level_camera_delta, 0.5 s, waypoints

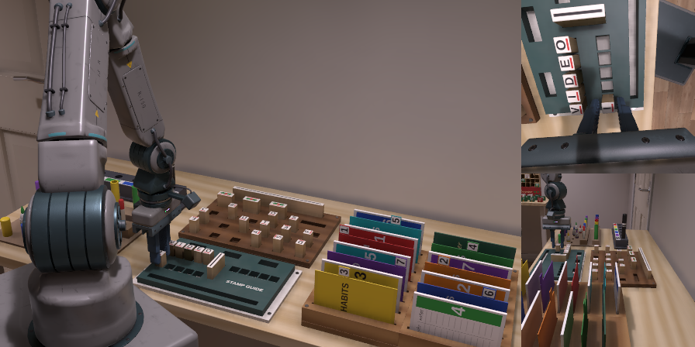R -203 684 1111, 0 100 0, -40 0 -92, 26. Base. Camera 1532, 0 41 91, 100 -1 0

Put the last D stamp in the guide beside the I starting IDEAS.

R555473509500500500506 B500500500
